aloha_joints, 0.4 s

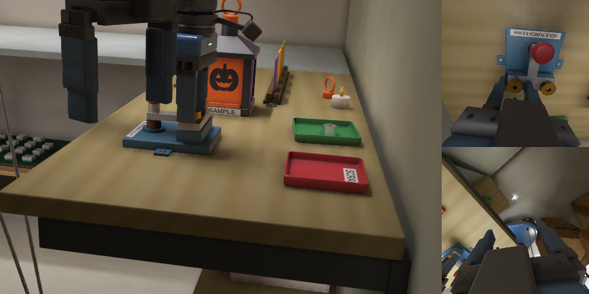R joints -16 26 81 0 -107 16, 570 -80 158, 0 0 -100, 0 -100 0, 94. L joints 2 -2 102 0 -100 -164, 426 226 63, 0 -1 -100, -31 95 -1, 42. Torso joints 747. Camera 933 -463 280, -52 80 -31, 83 56 5
[0.034, -0.029, 1.777, 0.006, -1.746, -2.858, 0.45, -0.271, 0.460, 1.412, 0.000, -1.873, 0.271, 1.00, 0.747]

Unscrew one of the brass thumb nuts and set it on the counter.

[0.033, -0.028, 1.777, 0.006, -1.746, -2.858, 0.22, -0.271, 0.460, 1.412, 0.000, -1.873, 0.271, 1.00, 0.747]
